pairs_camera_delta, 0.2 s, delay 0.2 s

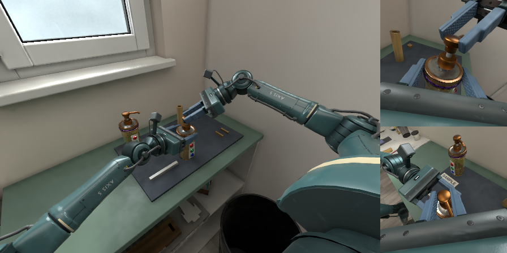R -10 -34 563, -84 50 24, -13 -60 79, 25. L -15 19 600, 63 -26 74, 77 38 -52, 71. Base. Head -31 36. Camera 499, 0 -81 -59

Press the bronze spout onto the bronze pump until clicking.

R: position x=-1 y=+7 z=+2 rotation rx=-0.3 ry=-0.1 rz=+0.0 grip=-25 | L: position x=-1 y=+2 z=+2 rotation rx=-0.7 ry=-0.4 rz=+0.4 grip=-9 | base forward=+0 left=+0 turn_left=+0.0
